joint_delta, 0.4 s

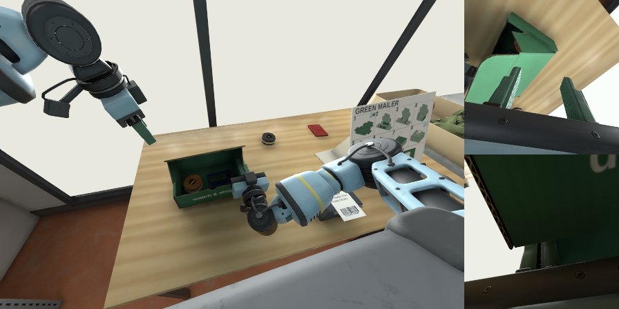R joints 97 35 -118 120 -33 -97 115, 528 -146 113, 100 -1 1, 1 100 2, 2. L joints 136 29 -95 92 103 -84 -5, 545 106 289, 17 -12 -98, 92 38 11, 56. Torso joints 419. Base. Head -15 46. Camera 185 -21 528, 67 -19 -72, -27 -96 0

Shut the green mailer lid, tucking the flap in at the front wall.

R499501502498507502502498 L494380503362550420332512 B500500500
